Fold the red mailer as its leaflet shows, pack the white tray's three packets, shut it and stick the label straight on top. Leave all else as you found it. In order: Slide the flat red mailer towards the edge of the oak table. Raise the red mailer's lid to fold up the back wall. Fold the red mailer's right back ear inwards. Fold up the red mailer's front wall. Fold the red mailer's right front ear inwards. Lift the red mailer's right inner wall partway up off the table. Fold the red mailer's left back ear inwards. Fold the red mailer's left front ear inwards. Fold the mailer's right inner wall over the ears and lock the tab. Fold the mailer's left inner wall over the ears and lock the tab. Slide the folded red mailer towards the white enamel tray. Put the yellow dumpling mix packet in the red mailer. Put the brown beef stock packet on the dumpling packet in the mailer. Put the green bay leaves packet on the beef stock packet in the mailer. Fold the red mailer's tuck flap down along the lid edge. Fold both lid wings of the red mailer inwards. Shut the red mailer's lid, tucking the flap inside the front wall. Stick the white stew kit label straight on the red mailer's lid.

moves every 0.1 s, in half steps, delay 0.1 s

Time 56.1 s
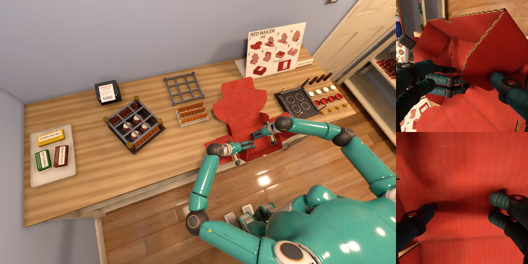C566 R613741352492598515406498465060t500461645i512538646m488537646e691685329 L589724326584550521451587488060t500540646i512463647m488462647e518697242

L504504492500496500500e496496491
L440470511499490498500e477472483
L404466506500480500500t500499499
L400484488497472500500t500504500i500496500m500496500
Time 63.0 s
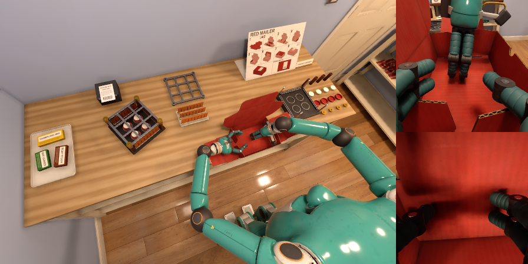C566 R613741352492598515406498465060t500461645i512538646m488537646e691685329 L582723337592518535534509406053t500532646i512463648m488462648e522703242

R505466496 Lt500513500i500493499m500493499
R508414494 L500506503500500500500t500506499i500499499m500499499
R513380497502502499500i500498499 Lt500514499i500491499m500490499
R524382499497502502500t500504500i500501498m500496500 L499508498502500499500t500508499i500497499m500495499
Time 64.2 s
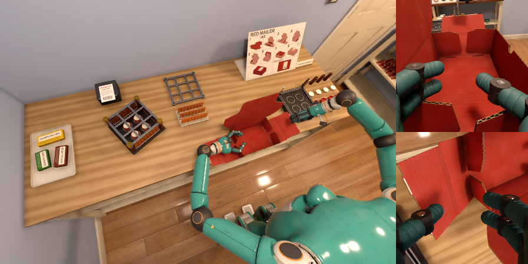C566 R656707361454589496413454486042t500471645i512530647m488529647e739678319 L582724338592518536534512407024t500517640i512478643m488475644e522704242

R593574517493518550500t500503500i500495500m500495500 L498506501502500499500t500507504i500496502m500498502
R570592512496516548500t500499500i500499500m500501500 L500508500t500513507i500491504m500493504
R533606507499512541500t500505499i500497499m500497499e505586438 L500508500500500500500t500520507i500485504m500486504
R502608503498506534500t500501500i500498500m500499500e478584461 L500510500501500502500t500519505m500487503
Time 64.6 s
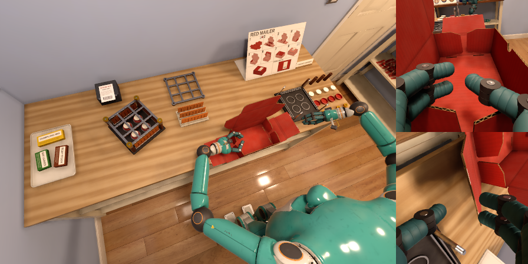C566 R676721365423564501436423500035t500474645i512526646m488526647e755691299 L582724338592517536534513407015t500514640i512482643m488482644e523704242

R490572500500502520500t500503500i500497500m500496500 L499512498t500517504i500492502m500489502
R494528499t500507498i500493499m500493499 Lt500512502m500493501
R498502501t500498500i500500501m500500501 Lt500509501
Rm500502501
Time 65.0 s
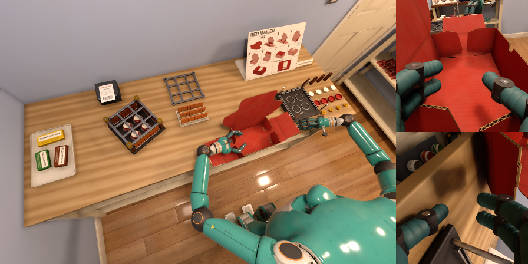C566 R676735365413550503450413501025t500479644i512522646m488521646e752703294 L581724338592518536534514407047t500534646i512471647m488467647e522704242

Rt500495502i500503501 Lt500502500
Rt500498501m500502500 Lt500493499i500504499m500505499
R486496495500498500500t500494501i500507500m500507500 Lt500482495i500512497m500513497
R458490484t500494500 L500514500t500471490i500521494m500522494
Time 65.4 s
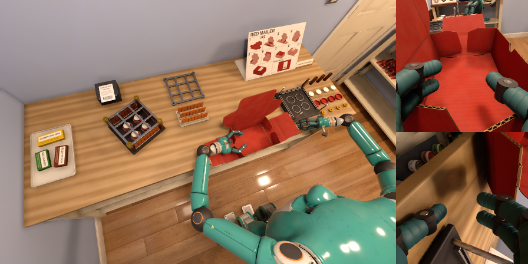C566 R676735365414550503450414501033t500474645i512524647m488524647e752703294 L581724338592518536534514407048t500534646i512471647m488467647e522704242

R438478482500494500500t500494500i500506500m500506500 L499514498502500499500t500467485i500527490m500528491
R436462486500488500500t500494500i500506500m500506500 L497512500503500500500t500477490i500520493m500521493
R437454493499480498500 L498510501t500489497i500511497m500513497
R434458495499474496500 L498508501503500500500t500501504i500501502m500504501
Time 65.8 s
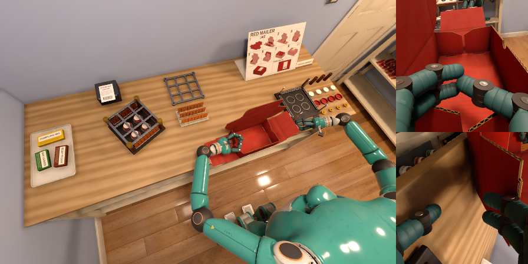C566 R664730362413550499450413499047t500467646i512531647m488531647e749703297 L581725338591518536534515407000t500501634i512495639m488493639e523704242

R429470496500472493500 L499510498t500504506i500500503m500500503
R428482492501474492500i500502500 L499512498502500499500t500506505i500498502m500499502
R430492491502476493500 L499512498502500499500t500508504i500496502m500497502
R432498489502476493500 Lt500509504i500494502m500495502
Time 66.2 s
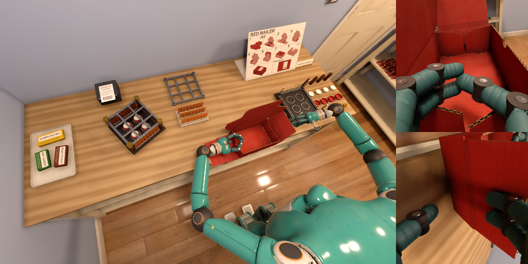C566 R648723360419555480447416487052t500465646i512533647m488534647e735700312 L581725338591517537534517407000t500504640i512493643m488493643e523704242

R443500491501480494500i500503500e450486536 Lt500508503i500494502m500494502
R469500496e476490518 Lt500508503i500495502m500495502
Lt500511504i500494502m500494502
R499504498502500499500 Lt500511504
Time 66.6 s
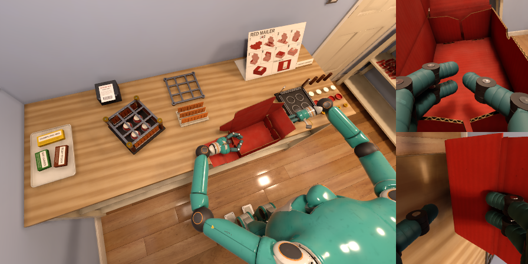C566 R639723359423557471447418480052t500465646i512534647m488534647e728698316 L580725338591518536534517407006t500511643i512487645m488487645e523704242

Lt500511503
Ri500502500 Lt500509502
R500500500
R500500500 Lt500506501m500499500
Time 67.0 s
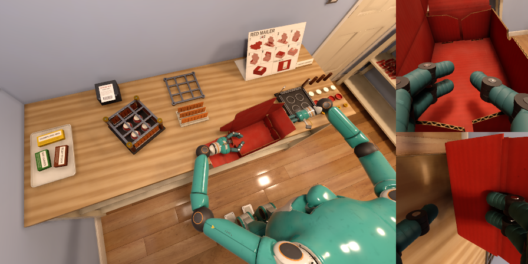C566 R639723358423557471447418480052t500465646i512535646m488534647e728698317 L580725338591518536533517407018t500519646i512483646m488483646e523704242

hold
hold
R535502513498510504500t500502500i500499500m500498500 L509514498t500503500
R569502525498522507500t500504499i500498500m500497499 L516514501t500502500
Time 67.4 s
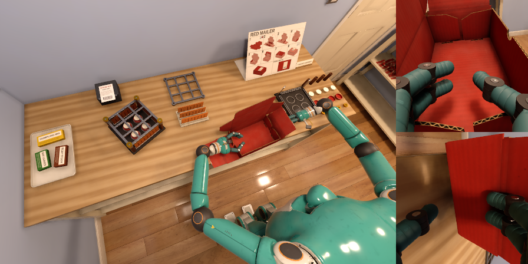C566 R639723359423557472447418480052t500465646i512535646m488534647e730698315 L581725338591518536534517407021t500521646i512483646m488482646e523704242

R587508524499528508500t500508499i500495500m500494499 L522514503m500500501
R579512518499528508500t500500499i500499500m500499500 L522516503t500502501
R547510509498518504500t500498500m500501500 L517516502
L516516501t500501500m500501500
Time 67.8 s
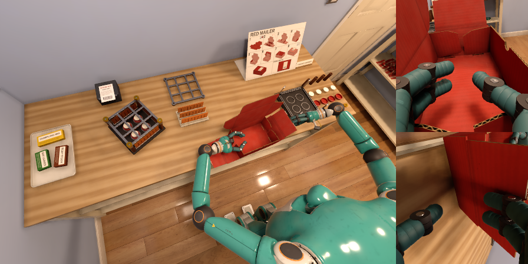C566 R656725364415552487449415492045t500469645i512531646m488530646e742700306 L584725339592518536533517407020t500520646i512483646m488481647e524705244

L517516502t500501500
R494500502500498500500t500497500i500503500m500503500 L518516504t500501500
R473494498500488497500 Lm500502499
R448490494501480494500i500503500 Lt500501500
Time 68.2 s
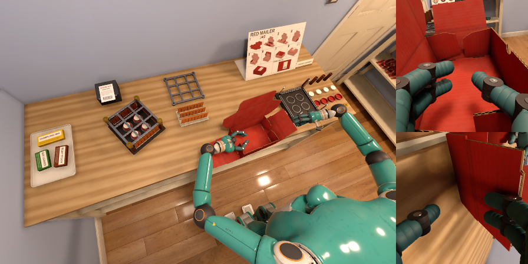C566 R656724364415552487449414492049t500467645i512532646m488532646e742700306 L587725340592518536533516407020t500520646i512483646m488482647e525705245

R437492493502478493500 L500516500504498499500
R441496492502480493500
R447498490501480494500 Lt500499500
R451500492501482494500t500500501i500502501
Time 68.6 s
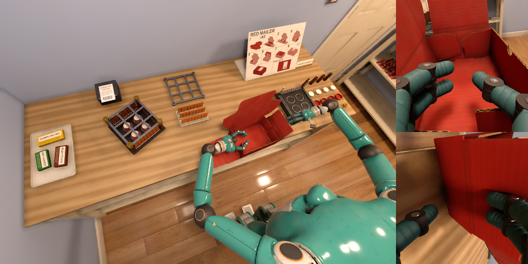C566 R645723362420555475447417483053t500465645i512534646m488534646e731699314 L587725340591518537534517407020t500520646i512483646m488483647e525705245

R469502496
hold
R498500501500500500500
hold
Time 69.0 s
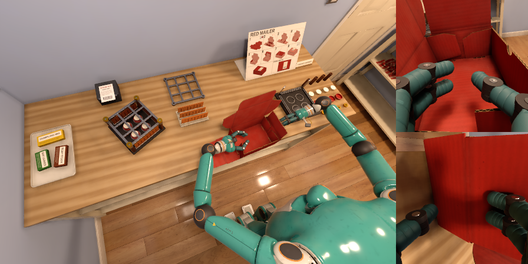C566 R638723360424557469447418479053t500465646i512535647m488534646e725698318 L587725340591518537534517407019t500519646i512483646m488483647e525705245

R498500501i500501500
Ri500501500 L502516499
Ri500500499 L502516496500500497500
R494502499500500497500i500500499 L504516495498500497500t500499499
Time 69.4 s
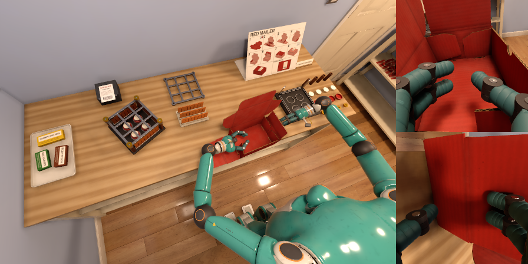C566 R638723360424557469447418478053t500465646i512535647m488534646e725698318 L587725340591518537534516407018t500519646i512483646m488483647e525705245

R477502493506500488500i500501500 L504516492496500495500
R459500486510500477500i500501501e486476518 L504516492496500495500
R458500484513498470500 L502514493498500497500t500502500
R463502485515500466500 Lt500503501
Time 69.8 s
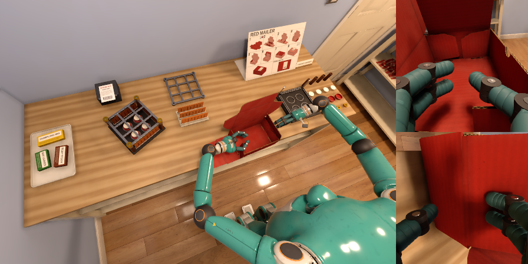C566 R632723358434570473436428473051t500465646i512532646m488534646e722693322 L588725339592518536534512407016t500516644i512483646m488483647e525705244

R467504487513500465500
R474504489515500463500 Lt500503501
R478506491515500463500i500505501 Lt500503501
R481508492515500463500t500501499i500501500 Lt500503501
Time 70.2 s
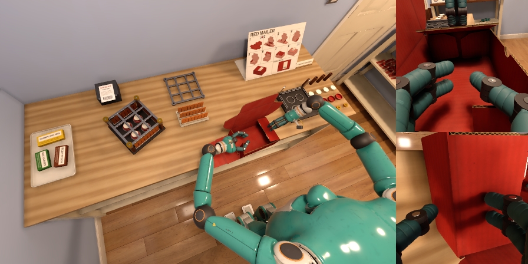C566 R628724356452585480421448467052t500465646i512533646m488534646e717688326 L588725339592518536534512407017t500517645i512483646m488483647e525705244

R484508495515502463500t500505499i500496500m500497500 Lt500503501
R486510495515502463500t500511498i500491499m500492499
R488512497513500465500t500516497i500487498m500488498
R489514498513500465500i500488498m500489498 Lt500503500m500499500
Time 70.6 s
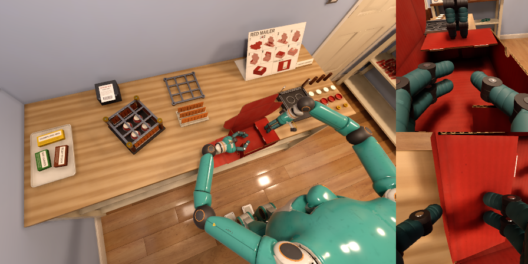C566 R625726355477597491411475463041t500472644i512530646m488529646e707681330 L588725339592518536534512407018t500518646i512483646m488483647e525705244

R493518500515500466500t500496501i500501501m500502501 Lm500499500
R493520500512500473500t500497501i500502501m500503501 Lm500499500
R498520501506500485500t500502501i500500501m500501501 Lm500501500
R504518502t500506499i500497500m500497500 Lm500501500
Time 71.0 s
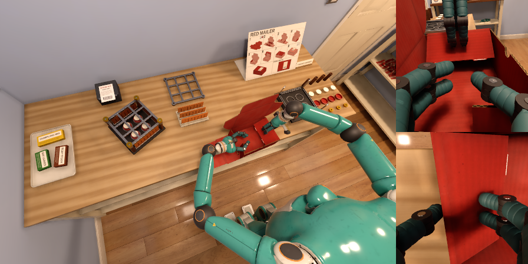C566 R624729355500600500408500462037t500472645i512527646m488527646e695677332 L588725339592518536534512407018t500518645i512483646m488483647e525705244

R507520502 L500514497
R505524504
R502532503t500503500i500497500m500497500 Lm500499500
R501538502t500503500i500497500m500497500
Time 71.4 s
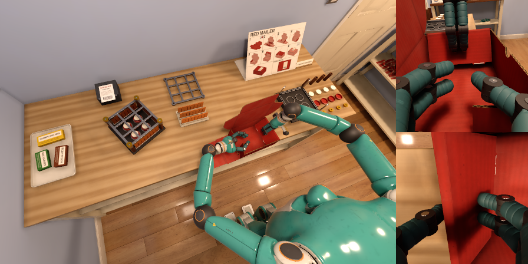C566 R625732356500600500408500462031t500476644i512524646m488525646e695679331 L588725339592518536534512407018t500519645i512483646m488483646e525705244

R500542500
R500538500500500497500t500504499i500496499m500496499
R501522502502500493500t500505499i500496499m500496499
R502508503504500492500t500506498i500496499m500495499
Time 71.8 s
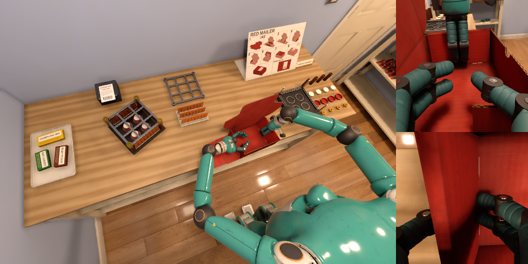C566 R626740356502600501408503462027t500478644i512522645m488522645e694682330 L588725339592518536534512407019t500519645i512483646m488483646e525705244

Rt500507498i500496499
R502502503500500500500i500495499m500494499
R505500504496500511500t500508498i500494499
R508498504490500520500t500508498i500493499m500493499
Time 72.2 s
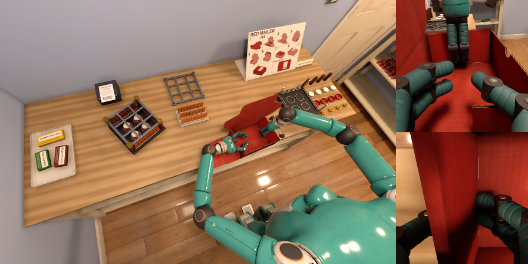C566 R626740356501600501408501462025t500480644i512521645m488521646e695682330 L588725339592518536534512407019t500519645i512483646m488483646e525705244

R509494506488500524500t500509497i500492498m500492498 Lt500502500
R508492507489500526500t500509497i500490497m500490497
R508494507489500526500t500509497i500488497m500488497
R506496505491500524500t500509497m500487496 Lt500502501
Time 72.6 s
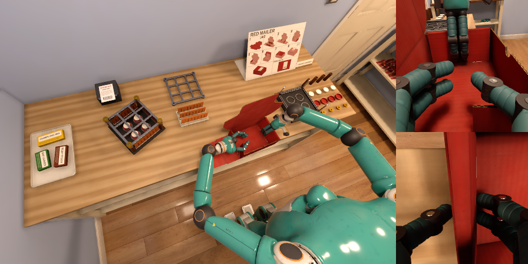C566 R627739356482598492409481462022t500483644i512521646m488521646e704685329 L588725339592518536534512407018t500518645i512483646m488483646e525705244

R505496504t500510497i500487496m500486496
R504498505498500504500t500511496i500486495m500486495
Rt500511496i500485495m500485495 Lm500500501
Rt500512496i500484495m500484495
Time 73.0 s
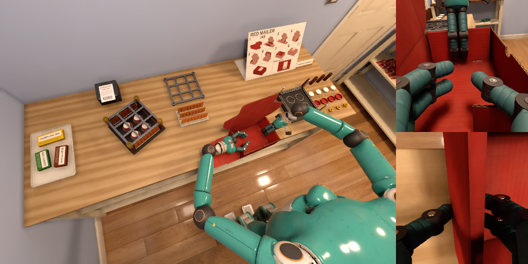C566 R627739356477597490411475463020t500484644i512521646m488521646e707687328 L588725339592518536534512407019t500519646i512483646m488482647e525705244

R502498503t500513495i500484494m500484494
Rt500514494i500484494m500484494
R500498503500500497500t500515494m500484494 Lt500501500m500501499
R496502501506500485500t500516493i500485494
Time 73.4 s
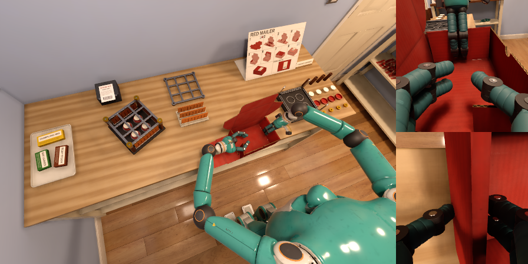C566 R627739357477597490411475463014t500485643i512516645m488516645e707686328 L588725339592518536534512407019t500519646i512483646m488482647e525705244

R492506499513500470500
R489506498516500465500t500518492i500485494m500485494e444472512
R490506497513500470500t500520491i500486495
R496502498503500490500t500522489
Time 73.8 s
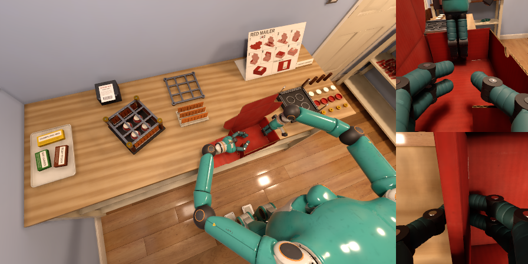C566 R626740357500600500408500461011t500484645i512512644m488512644e696682331 L588725339592518536534512407018t500518646i512483646m488483647e525705244

R500500500494500512500
R504498502490500523500t500524488i500489496m500488496
R503494500489500526500t500524488i500489496m500488496
R500494500489500526500i500488495m500487495
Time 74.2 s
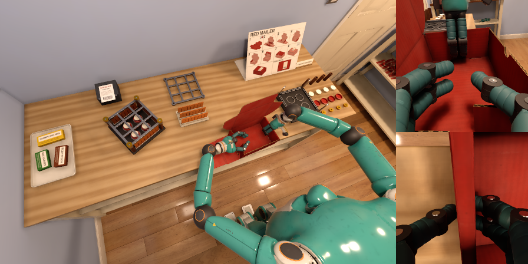C566 R627739357487599495408486462004t500489643i512510644m488510644e703684330 L588725339592518536534512407018t500518646i512483646m488483647e525705244

R500494500490498523500t500522488i500486494m500485493
R500496500494498515500t500523488i500485494m500483493
R497498500498500507500t500523487i500483492m500482492
hold
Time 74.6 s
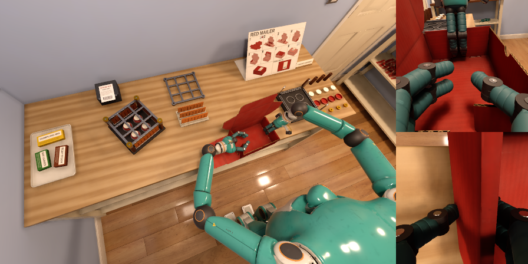C566 R627739357477597491411475462004t500490643i512510645m488511645e707686329 L588725339592518536534512407018t500519646i512483646m488483647e525705244

Rt500524486i500482491m500481490
R496500498500500497500
R496504498506500485500t500525485i500481491m500480490
R493506498511500472500t500526484i500480490m500479489 Lt500501500
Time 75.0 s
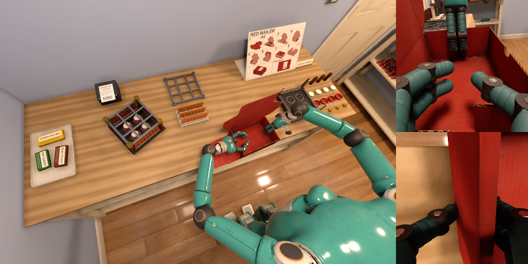C566 R627739357482598493410480462004t500490643i512510644m488510645e705685329 L588725339592518536534512407018t500519646i512483646m488483647e525705244

R493508498515500466500
R494508499513500467500t500520489i500486493m500485493 Lm500499500
R497504500508500481500t500506497i500496499m500496499
R500504500t500500499i500502501m500502501
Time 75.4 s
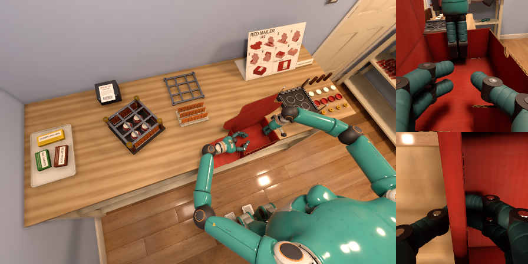C566 R627740357502600501408502461004t500488644i512509644m488509644e697682330 L588725339592518536534512407018t500518645i512483646m488483647e525705244

R501504502500500497500t500499499i500503501m500503501
Rt500498499i500504500m500504500
Rt500496500i500505500m500505500
Rt500489501i500512501m500511501
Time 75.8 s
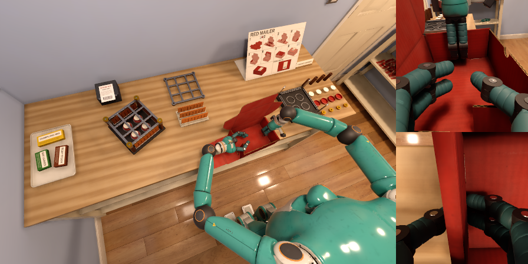C566 R627740357504600502408504461012t500485643i512514645m488514645e695682331 L588725339592518536534512407018t500518645i512483646m488482647e525705244

Rt500490502m500510502
hold
Ri500503501 Lm500501500
R500492500t500498501
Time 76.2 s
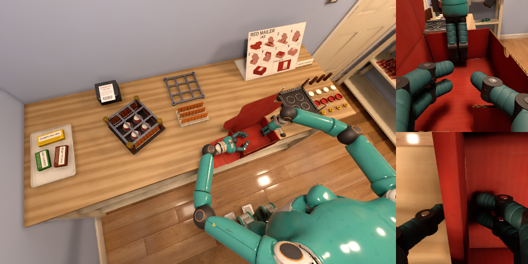C566 R627740357503600502408504461031t500476645i512524646m488523646e695682331 L588725339592518536534512407018t500518645i512483646m488482647e525705244

R500456500498500504500m500501500
R501420502496500508500
R504406502496500511500
R510420503494500512500
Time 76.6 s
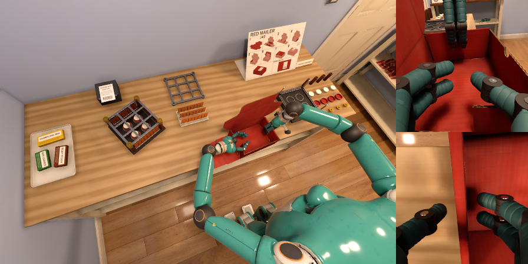C566 R628726357498600500408498461033t500474646i512524646m488524646e698676332 L588725339592518536534512407018t500518645i512483646m488483647e525705244

R526462511492500516500
R535504516492500519500
R523526513
R506530505
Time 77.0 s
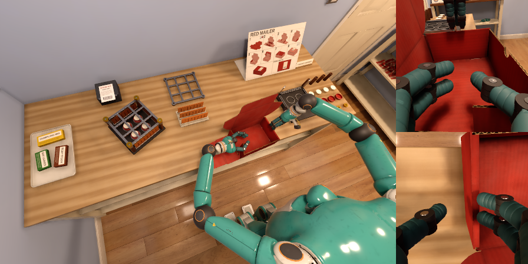C566 R633722359487599495409487462033t500474646i512524646m488524646e706676332 L588725339592518536534512407018t500518645i512483646m488483647e525705244

R497530500
R498538501499500498500i500501501 Lm500499500
R501538502i500502502m500502501 Lt500502501
Ri500503503m500504502 Lt500503501
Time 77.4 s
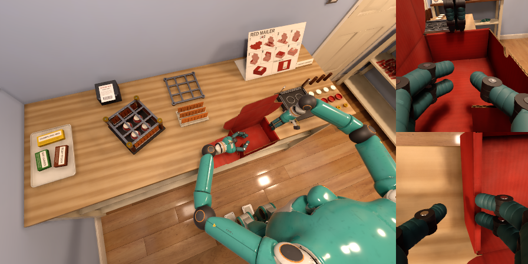C566 R632724359485599494409484461031t500474646i512522644m488522645e707677331 L588725339592518536534512407017t500518645i512483646m488483647e525705244

Ri500504504m500504503
Ri500505504m500505503
R501526502503502490500m500505504
R492498499507500480500i500506505m500506504
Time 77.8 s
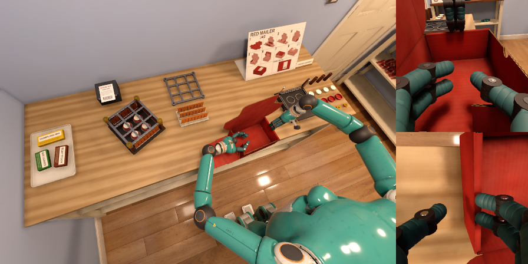C566 R632724359485599494409484461031t500474646i512523645m488523645e707678331 L588725339592518536534511407018t500518646i512483646m488483647e525705244

R475470494512500473500t500494500i500512504m500512503e448460514 L498510501t500503500
R445460481519500483500t500486500i500521502m500521501 L494494502508494501500
R424464473524500495500t500479500i500520499m500521499 L484478499515488503500m500501500
R417492468522500503500t500481500i500516498 L467468490514492502500t500501500e480488470
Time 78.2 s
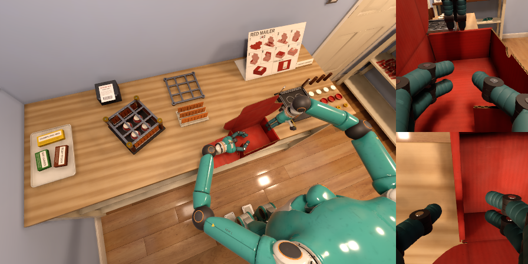C566 R624718357497600504408498460055t500465646i512537649m488538648e699672333 L587724339590518539537514408020t500520646i512483646m488482647e524705243

R424518470519500505500i500508498 L445472481507498502500t500505500i500494500m500495500e475478471
R448558482511500504500m500503499 L424494473499500506500t500512500i500485500m500486500e473474468
R475588494 L415516467488498511500t500519500i500478500m500478500
R492592499501500502500 L420540465468496517500t500518500i500480500m500480500
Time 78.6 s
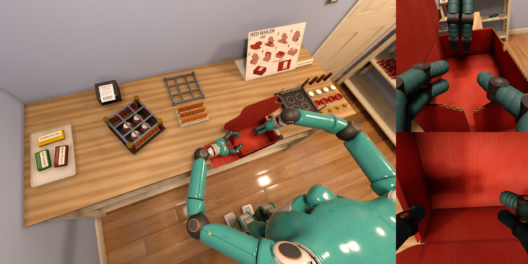C566 R610728352494599516408501460082t500450646i512549647m488548647e687677331 L571721334588523542539518410044t500532646i512471647m488471647e516699235

R497580500 L443552471457496520500
R500566500 L490552493467498515500
R500552500 L531546514483498508500
R500530500 L549528521494500502500
